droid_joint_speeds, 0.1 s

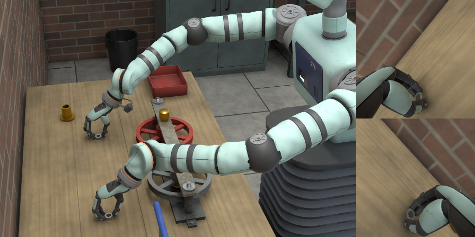R joints 89 37 -96 50 89 -43 56, 718 -189 12, 0 2 -100, 100 1 0, 17, tips 12 24 104, 18 55 105, 3 54 105. L joints 79 35 -71 52 66 -57 62, 720 189 12, 4 5 -100, -100 -2 -5, 15, tips 13 -26 104, 18 -54 105, 3 -55 106. Torso joints 217. Base. Camera 761 1247 970, -18 -83 -53, -98 21 0

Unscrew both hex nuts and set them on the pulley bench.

[0.23, 0.13, -0.28, 0.24, 0.12, 0.01, 0.22, 0.51, 0.005, -0.071, -0.001, -0.001, 0.065, -0.001, 0.000, 0.052, -0.001, 0.06, 0.13, 0.04, 0.23, 0.07, -0.18, 0.10, 0.51, 0.000, 0.079, 0.003, -0.001, -0.064, 0.000, 0.000, -0.059, 0.000, 0.001, 0.000, 0.000, 0.00]
